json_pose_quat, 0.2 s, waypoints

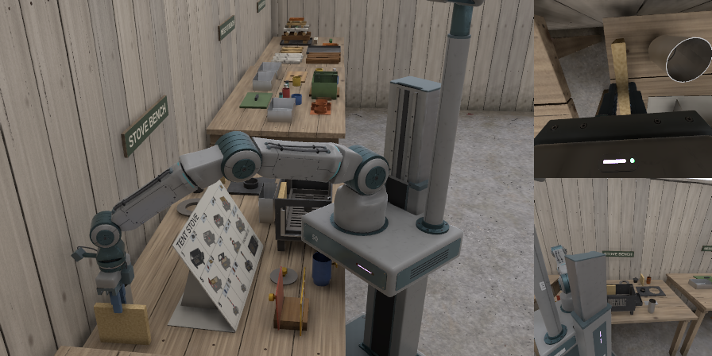R 714 -195 782, 0 0 -100, -68 -73 0, 17. Base. Camera 1025 864 1625, -54 -72 -43, -80 60 -2
{"arm": {"position": [0.714, -0.195, 0.782], "rotation": [0.002, 0.931, -0.366, -0.001], "gripper": 0.017}, "base": [0.000, 0.000, 0.000]}

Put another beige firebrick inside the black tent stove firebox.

{"arm": {"position": [0.714, -0.195, 0.802], "rotation": [0.001, 0.931, -0.365, 0.000], "gripper": 0.000}}
